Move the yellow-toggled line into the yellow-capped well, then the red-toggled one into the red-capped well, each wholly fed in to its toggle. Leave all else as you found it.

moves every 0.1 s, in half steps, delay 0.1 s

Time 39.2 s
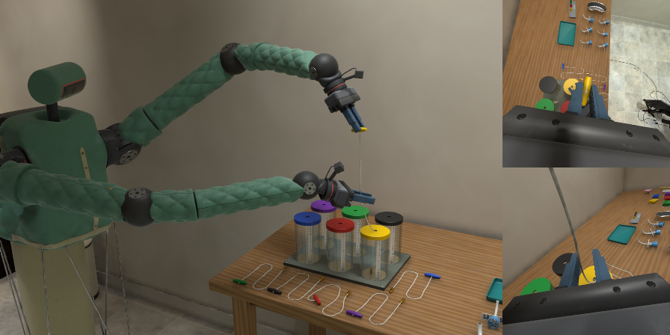C518 R586667670594529515516500401023e407657647 L576611668546581464438500422013e474568791

R488494502
hold
hold
hold
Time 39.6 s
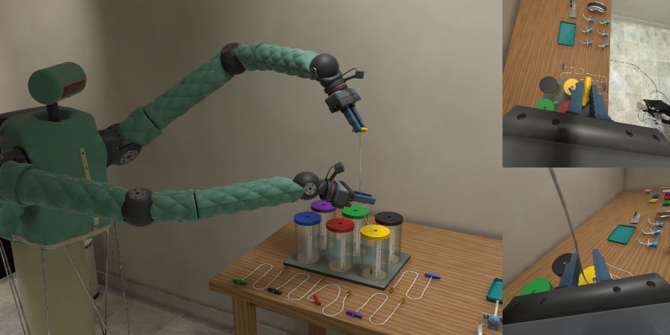C518 R586667670594529515516500401023e407657647 L576611668546581464438500422013e474568791

hold
hold
L492468499498500498500
L488438500495500495500
L486422501495500493500
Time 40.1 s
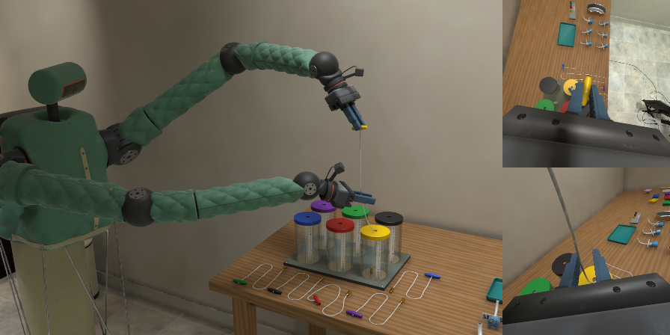C518 R587668670594529515516500401023e407657647 L575606668547580462438500422013e473567792

L500426502495500495500
L565450510497500496500
L629478517e550566407
L644502518e555582392
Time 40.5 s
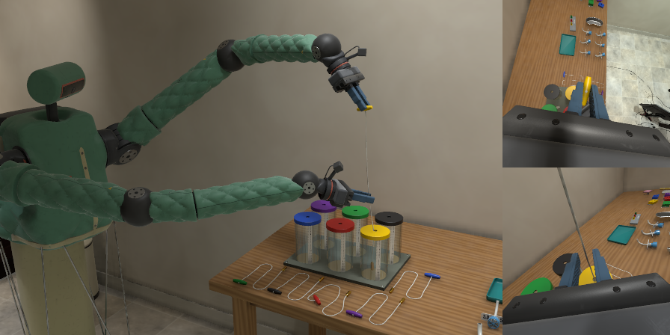C518 R586667670595529515516500401023e407657647 L588595670549578461437500422013e475569785

L608508515e542568407
L501498504e512518477
L395484491e485474541
L352478489e475466553
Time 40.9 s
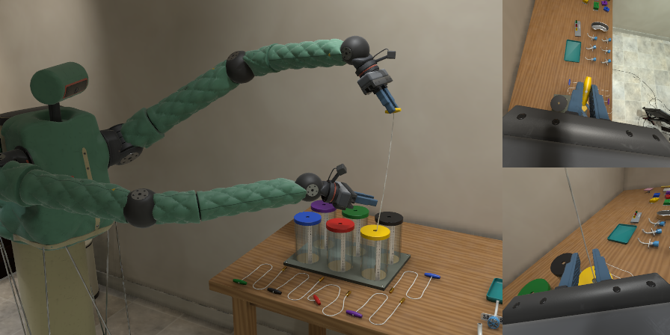C518 R588669670594530515516500401023e407657646 L594598670550577461438500421013e476570785

R472478505 L367484486e486482525
L466494492
R492502499 L591500506
L657518516
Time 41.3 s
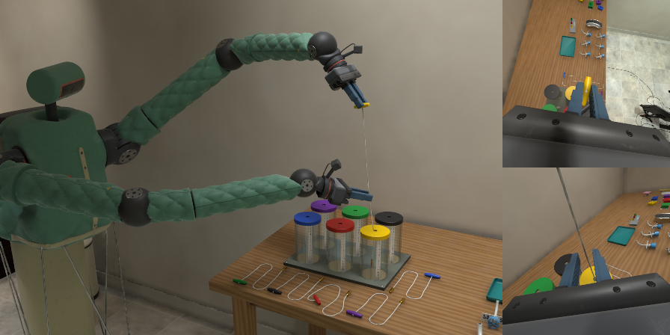C518 R584665670595528515516499401023e407657646 L584593669550577461438500422013e475568786

R505514503 L650524519
L553506511
L430482497e496492523
R470474505 L353472488e480468559
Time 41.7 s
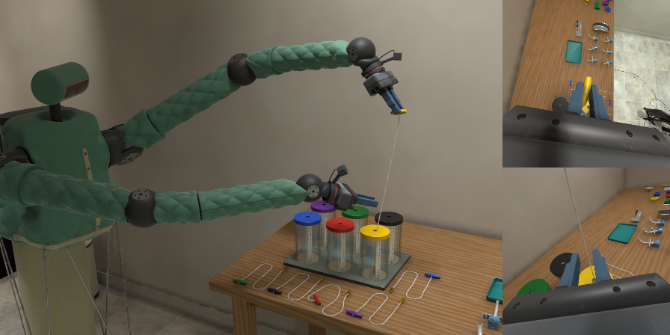C518 R589670670594530515516500401023e407657646 L601599671549578461438499421013e477572782

L328502483502500500500e484478548
R470480501 L351536476505502505500
L427554481505502507500
L505558493503500508500
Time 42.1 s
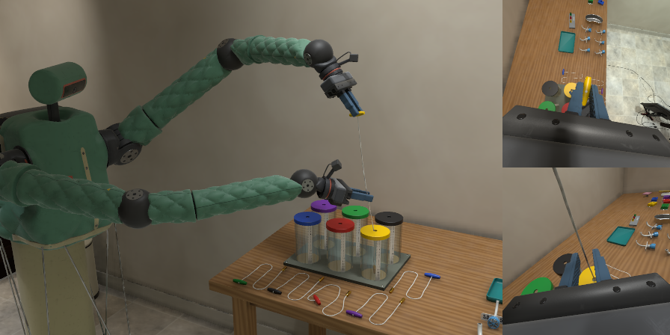C518 R583664669595528515515500401023e406657645 L570601667549578462437501422013e472565793

R509518504 L537558503503500508500
R503510506 L523538506
L498506502
hold
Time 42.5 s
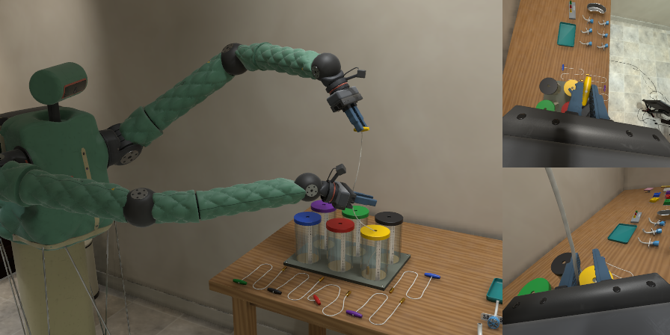C518 R588669671594530515516500401023e407657647 L578611668546581463438500422013e474568792

R473480499 L479482498
L485488497500498500500
R487494504
hold
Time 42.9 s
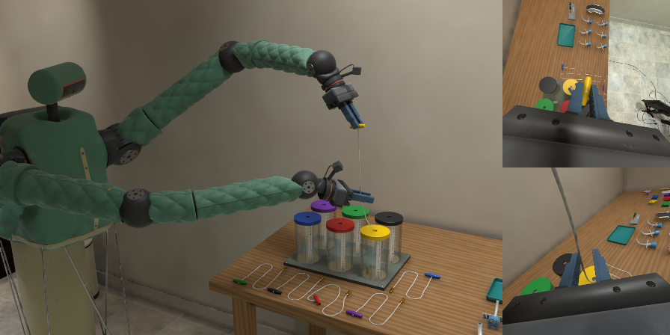C518 R585666670595529515516500401023e407657646 L574608667547580463438500422013e473567792

R499506506 L509508504
hold
R486492501
hold
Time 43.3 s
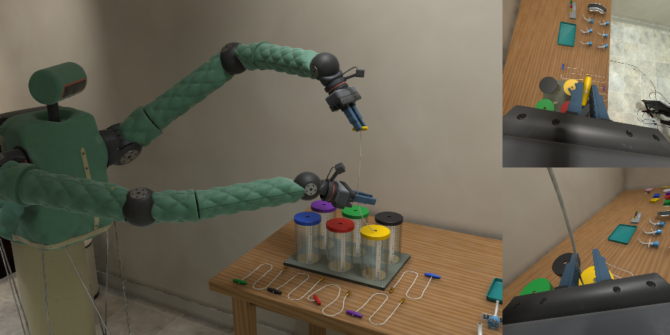C518 R587668671594529515516500401023e407657647 L576610668546581463438499421013e474568792

R484490499
hold
L500498502
hold
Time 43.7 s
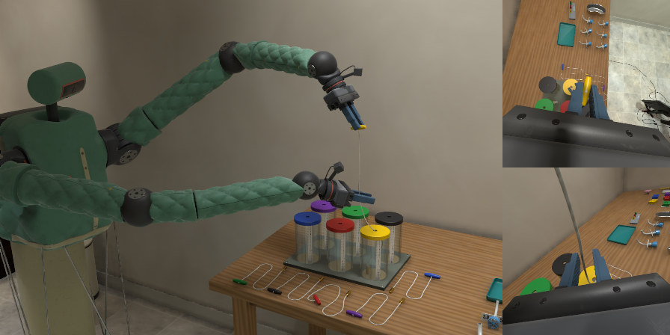C518 R586667670594529515516500401023e407657647 L575610668546581463438500421013e474568792

R488494502
hold
R486492501
hold
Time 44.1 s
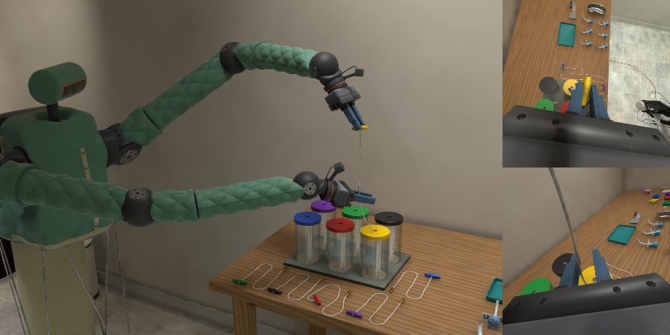C518 R586667670594529515516500401023e407657647 L576610668546581463438500421013e474568792

hold
hold
R491496504500502498500 L500490502
R492498503501504496500 L505482503500502498500
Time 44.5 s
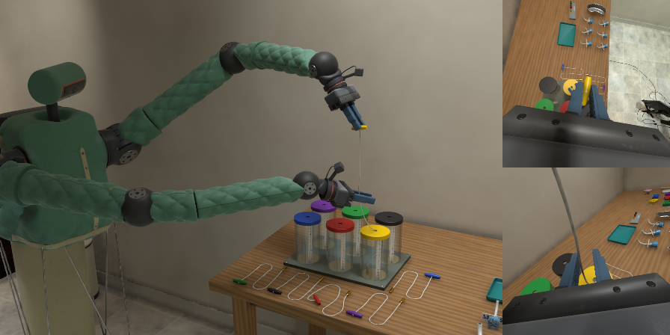C518 R587667670595529514515500401023e407657647 L576609668546581463438500421013e474568791

R493500505501506494500e510496531 L511468504
R492502503502506491500e511486526 L517460505497500496500
R492498499501506492500e507486525 L521454504
R488500500501504494500e506494523 L521456504497500494500
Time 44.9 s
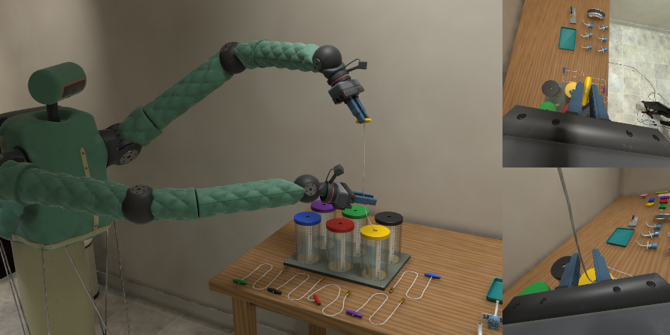C518 R588668670597524511511500401023e408654648 L580602669547579462438500422013e474567790

Re508502523 L515466503
L509474502
hold
L496492501
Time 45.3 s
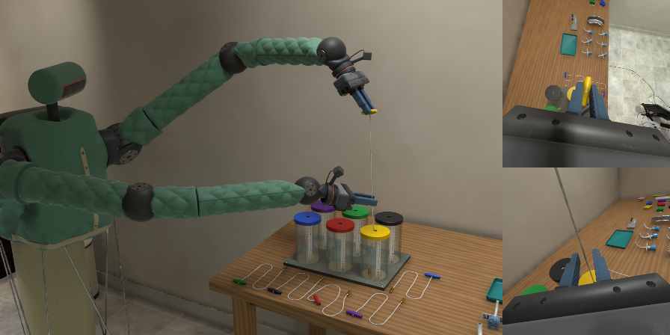C518 R588669670597522511511500401023e408653648 L583598669549578461438500422013e474567789

R482496503500502500476
L496494501
hold
R485498505
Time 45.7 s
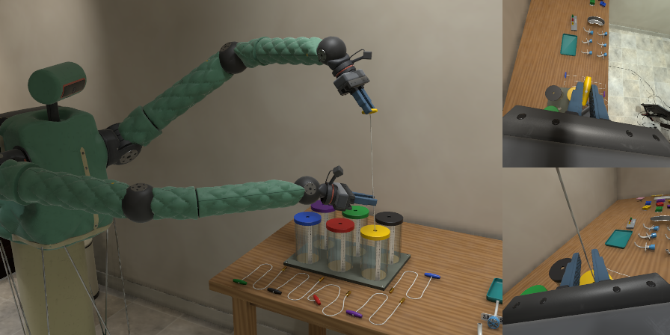C518 R588668670597522510510500400001e408654648 L583598669549578461438500422013e474567789

hold
hold
hold
hold
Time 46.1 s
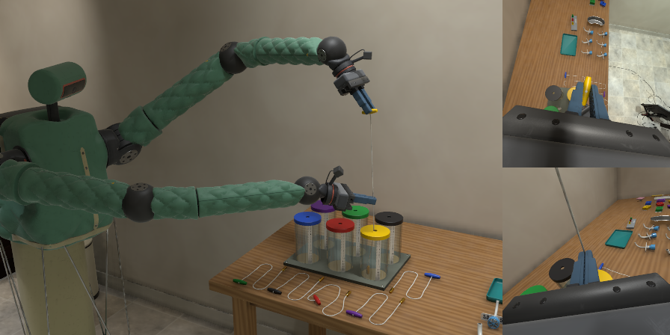C518 R588669670597522510510500400000e408654648 L583598669549578461438500422013e474567789

hold
hold
hold
hold
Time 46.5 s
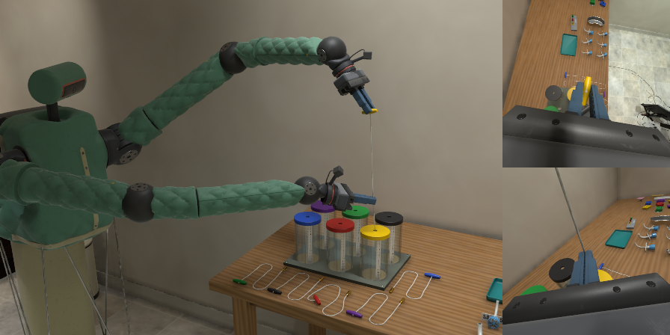C518 R588669670597522510510500400000e408654648 L583598669549578461438500422013e474567789

hold
hold
hold
hold
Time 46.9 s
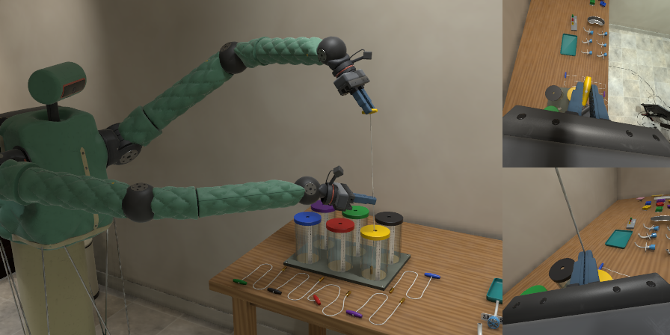C518 R588669670597522510510500400000e408654648 L583598669549578461438500422013e474567789

hold
hold
hold
hold
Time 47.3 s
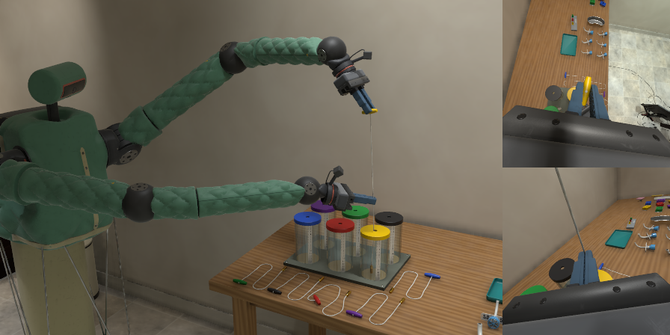C518 R588669670597522510510500400000e408654648 L583598669549578461438500422013e474567789

hold
hold
hold
hold
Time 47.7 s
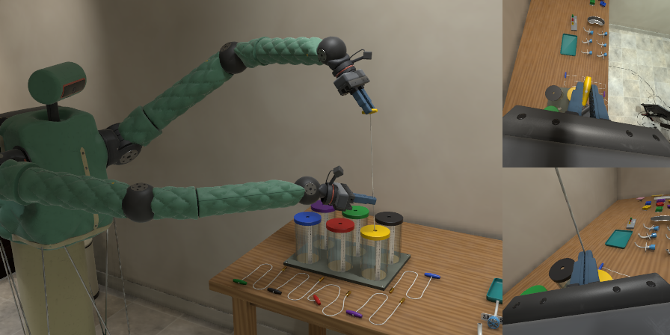C518 R588669670597522510510500400000e408654648 L583598669549578461438500422013e474567789

hold
hold
hold
hold
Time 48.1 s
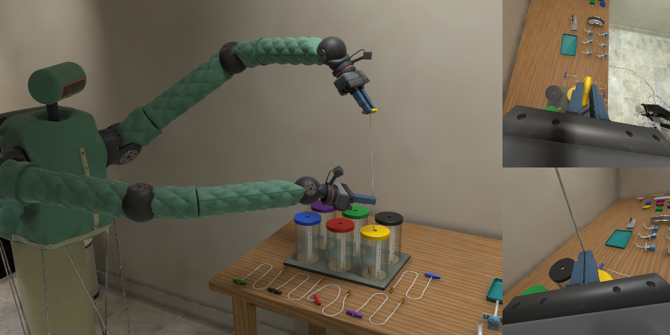C518 R588669670597522510510500400000e408654648 L583598669549578461438500422013e474567789

hold
hold
hold
hold
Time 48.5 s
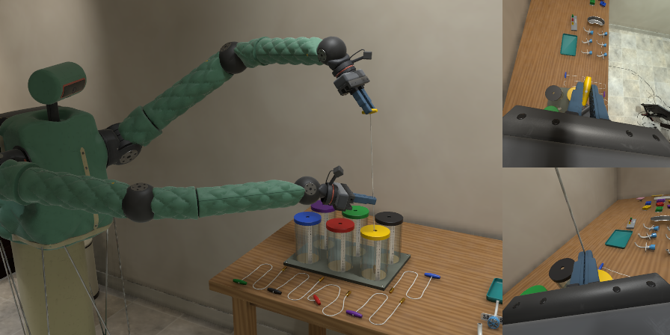C518 R588669670597522510510500400000e408654648 L583598669549578461438500422013e474567789

hold
hold
hold
hold
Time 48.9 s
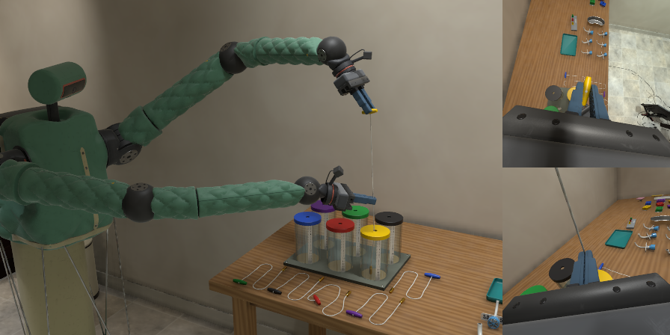C518 R588669670597522510510500400000e408654648 L583598669549578461438500422013e474567789

hold
hold
hold
hold
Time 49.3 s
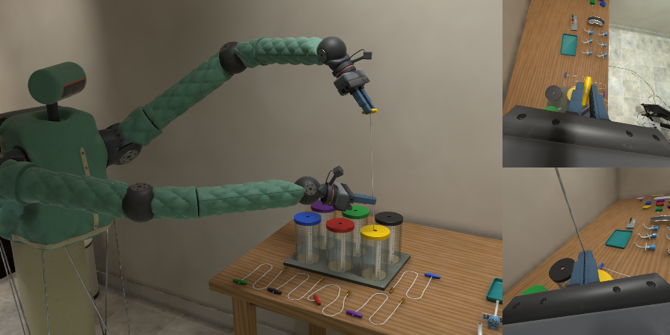C518 R588669670597522510510500400000e408654648 L583598669549578461438500422013e474567789

hold
hold
hold
R483502505 L494498499
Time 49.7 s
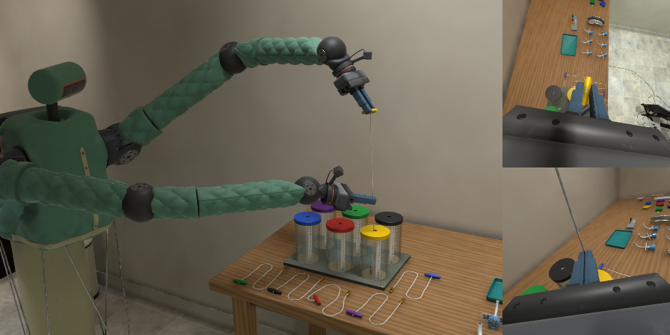C518 R588669670597522510510500400000e408654648 L583598669549578461438500422013e474567789

R483514505e508520521 L494512499e516538479
R484532503e508536523 L496530501e516554479
R486548503e509550525 L498546500e514562479
R487548504e506552523 L498546500e512560479
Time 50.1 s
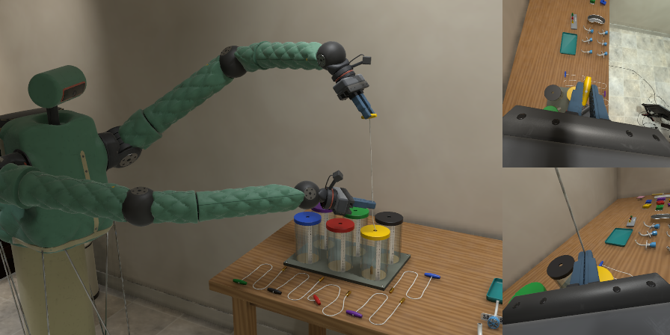C518 R588675670597522510510500400000e408659648 L583604669549578461438500422013e475573789

R483544505e506550521 L496540501e512560479
R483536505e506544519 L494532501e512556479
R483534505e506544521 L492532501e512556477
R483526505e508542521 L494526501e510556476
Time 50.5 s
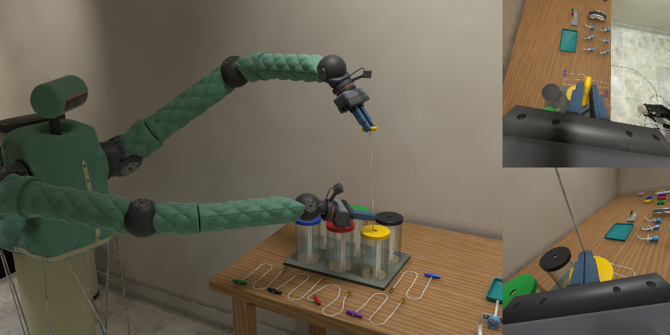C518 R588684670597522510510500400000e408668648 L583613669549578461438500422013e475582789

R485512505 Le511542474
hold
hold
hold
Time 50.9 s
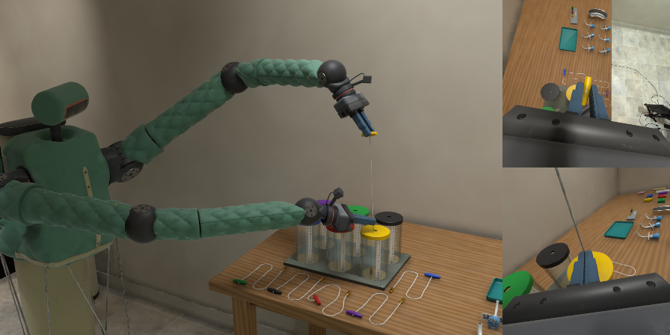C518 R589686670597522510510500400000e408671648 L583615669549578461438500422013e474585789

hold
hold
R484500503500500500530
hold
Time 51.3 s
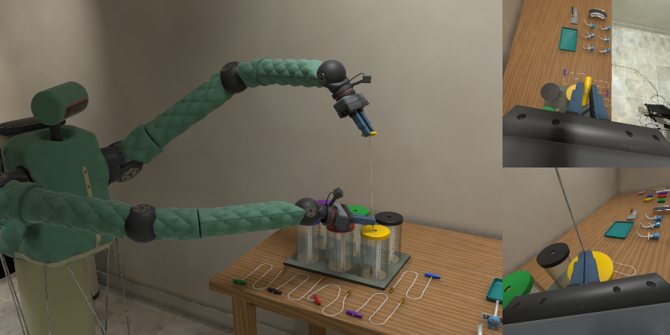C518 R588686670597522510510500401000e408671648 L583615669549578461438500422013e474585789

hold
R483496505
hold
hold
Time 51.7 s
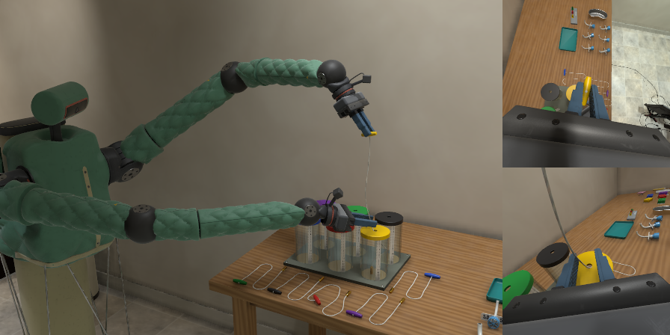C518 R588686670597522510510500401030e408671648 L583615669549578461438500422013e474585789

R485494505
R487470506 L496492499503500504500
R487442506500500498496 L495486497506500509500
R485424505 L495488497505500507500
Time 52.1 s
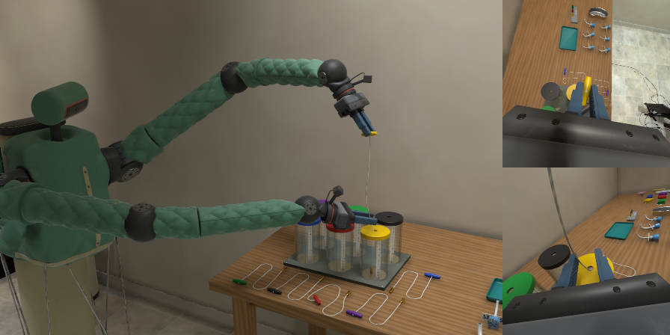C518 R589680670597522510510500401027e408668648 L583614669546580463438500422013e474585786

R484428503e508462521
R487452504
hold
R485498505 L496496501
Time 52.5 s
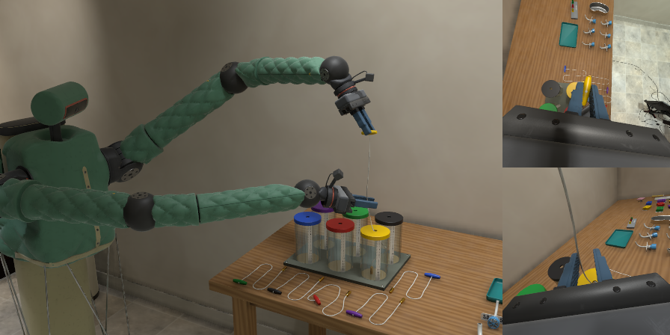C518 R589671671597522510510500401026e408661648 L583614669545581464438500422013e475585785

hold
hold
hold
hold
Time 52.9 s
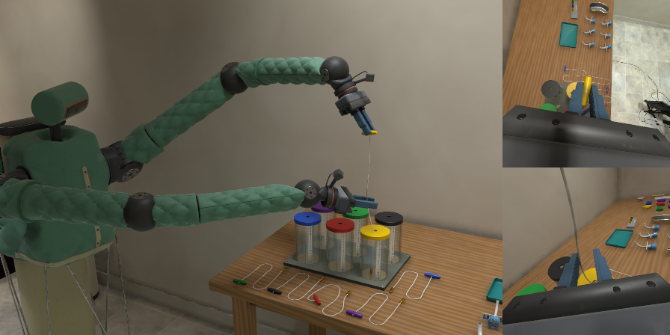C518 R589671670597522510510500401026e408661648 L583614669545581464438500422013e474585785

hold
hold
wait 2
R484498503500502500474
R484500503 L496498501
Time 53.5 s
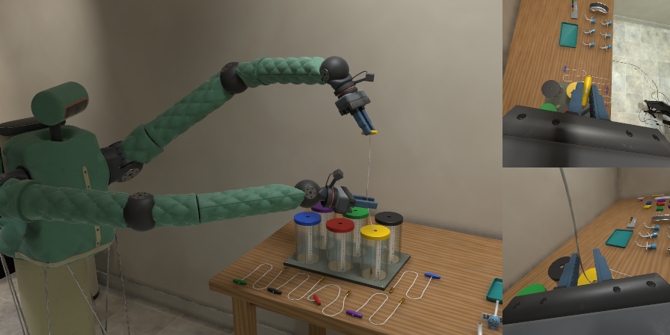C518 R589671670597522510510500401026e408661648 L583614669545581464438500422013e474585785

R484512503 L496512501502500502500
R486526503 L496528501
R487542504 L496542499503500504500
R485548505 L496548501503500504500
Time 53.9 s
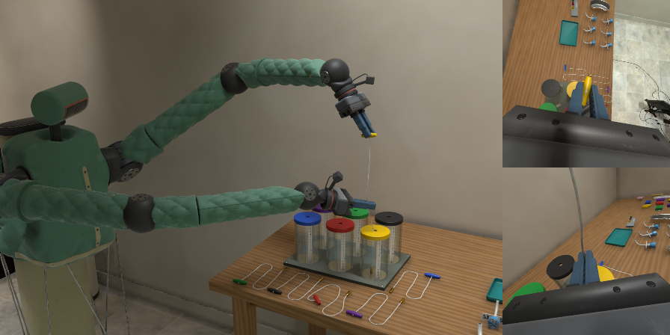C518 R588675670597522509509500400001e408664648 L583618669545582464438500422013e475586785

R485546505e504530522 L496546501503500504500
R484538503 L496536501503500504500
R483524505 L494524499
R480518504500500500529 L494514499502500502500
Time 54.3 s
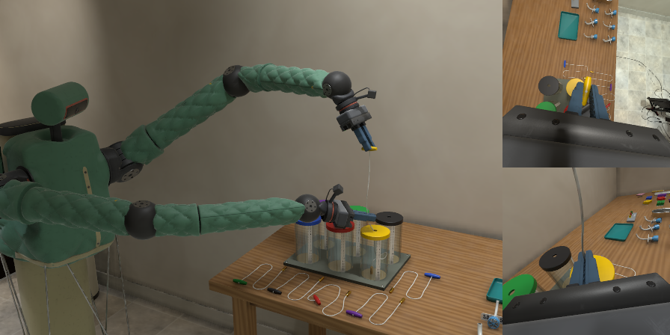C518 R589685670597522509509500400001e408669648 L584628669542584466438500422013e477589785

hold
hold
L496496501
R485494507
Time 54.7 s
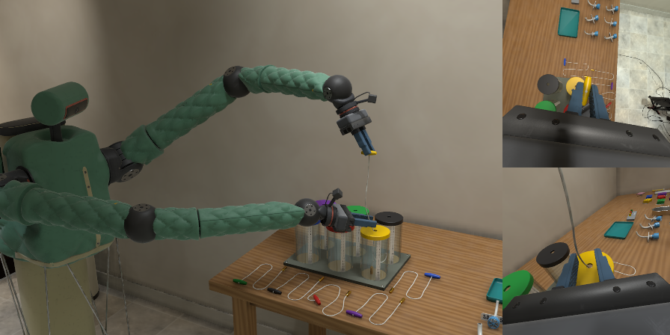C518 R588686670597522509509500400030e408670648 L583630669542585467438500422013e477589785

R485466505 L494494501
R487434504500500500496 L490490500498500498500
R484414503 L487488498
R485416505 L488488500
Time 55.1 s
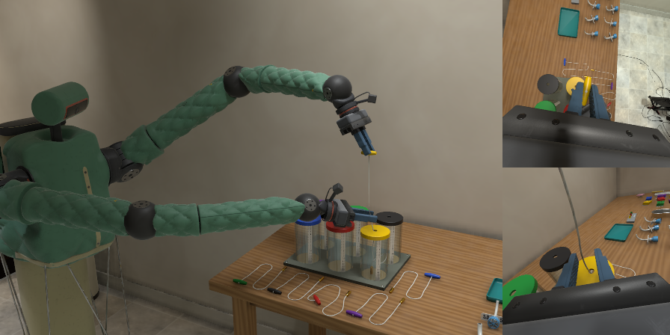C518 R589678670597522509510500400026e408663648 L583629669542584466438500422013e476588786

R484448503 L490492500
hold
hold
L498496500
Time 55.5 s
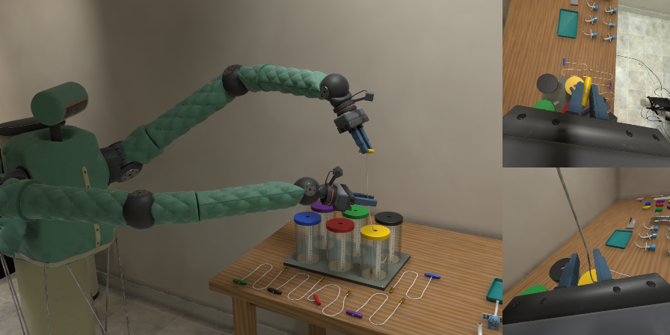C518 R588669670597522509510500400026e408659648 L582629669542584466438500422013e476588786

hold
hold
hold
hold
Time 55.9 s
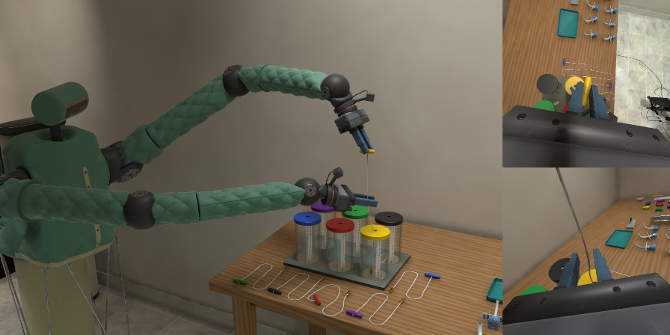C518 R589669670597522509510500400026e408659648 L582628669542584466438500422013e476588786

hold
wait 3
L496494499
hold
hold
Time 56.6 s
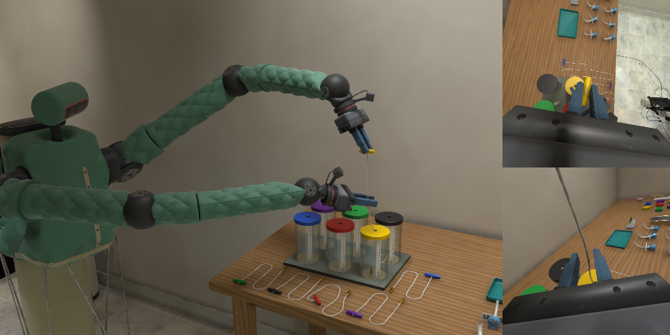C518 R589669670597522509510500400026e408659648 L582628669542584466438500422013e476588786

hold
R484496503500500500474e508504523 Le512518477
L496500503502500500500
R484510503 L496512503502500502500
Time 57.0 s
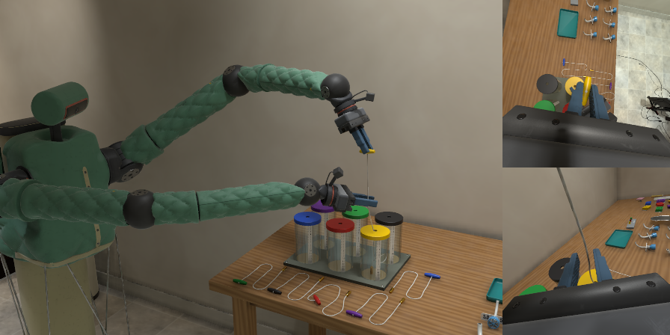C518 R589669670597522509510500400013e408658648 L582629669542584466438500422013e476588786

R484532503 L496530501503498504500
R486548503 L498546498503498504500e524536477
R487554504 L498552498503500504500
R485552505 L496552503503500504500
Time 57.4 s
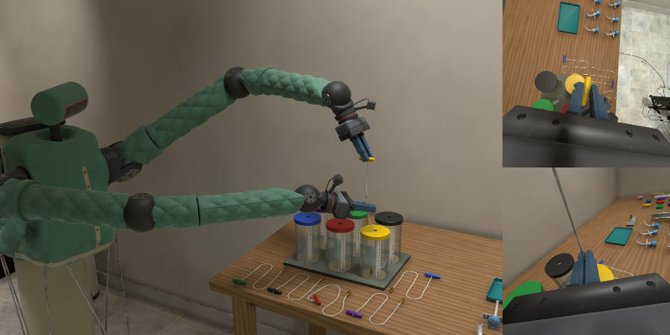C518 R589678670597522509510500400001e408663648 L582638669540586468438500421013e478591785

R483544505 L494544501503500504500
R480530504 L494528501503500504500
R481518506500500500529 L494514499
L494504501
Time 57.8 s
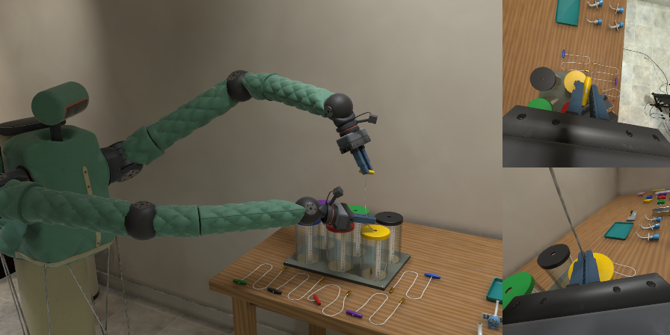C518 R589686670597522509510500400001e408669648 L582646669538588470438500421013e480593785

L496498501
hold
R483494505
R484466503 L498492500
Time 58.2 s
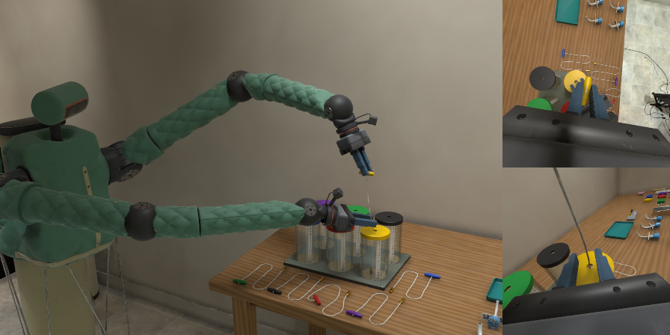C518 R588686670597522510510500400030e408669648 L582646669538588470438500421013e480593785

R484434503500500500496 L498488500
R485414505 L498486500500500498500
R483418505 L498486502
R485446505
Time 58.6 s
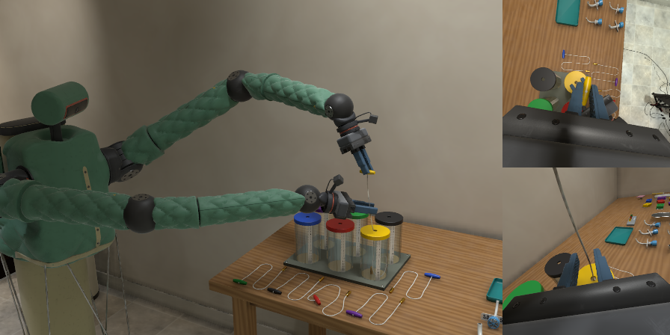C518 R589671670597522510510500400026e408660648 L583645669538587470438500422013e479593785

hold
R486498503 L498498498
R486498503500500498474
hold
